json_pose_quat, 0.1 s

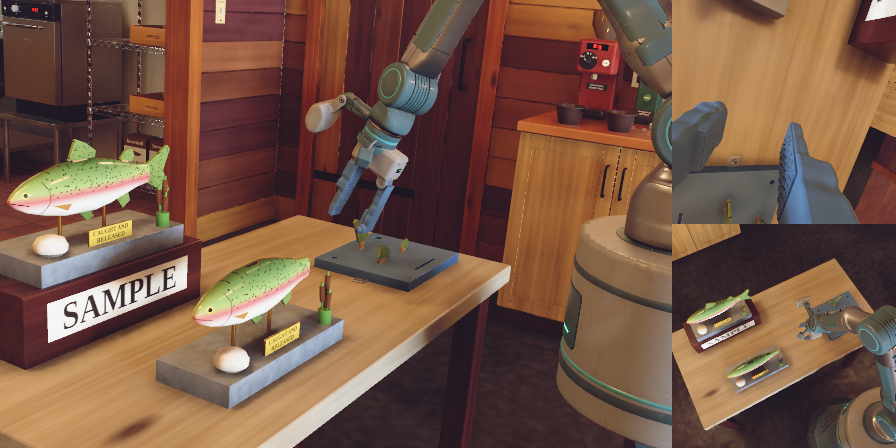R 582 -72 174, 42 -4 -91, 87 -25 42, 49. Base. Camera 217 1286 547, 25 -93 -27, -96 -28 8
{"arm": {"position": [0.582, -0.072, 0.174], "rotation": [0.148, 0.775, 0.594, 0.156], "gripper": 0.049}, "base": [0.000, 0.000, 0.000]}

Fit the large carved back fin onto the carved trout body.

{"arm": {"position": [0.575, -0.110, 0.164], "rotation": [0.118, 0.784, 0.595, 0.128], "gripper": 0.043}}
